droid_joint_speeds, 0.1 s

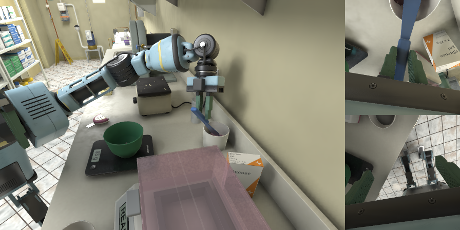R joints 160 -7 -75 58 -61 115 -103, 425 77 262, 0 0 -100, 0 -100 0, 110. L joints -13 123 52 45 -50 98 -107, 561 557 153, 23 -36 -91, 97 -3 26, 21. Torso joints 303. Camera 781 99 465, -51 68 -53, 80 60 -1

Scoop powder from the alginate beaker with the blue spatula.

[0.00, 0.00, 0.00, 0.01, 0.00, 0.00, 0.00, 0.00, -0.18, -0.06, 0.00, -0.14, 0.12, -0.04, -0.16, 1.00, 0.000]
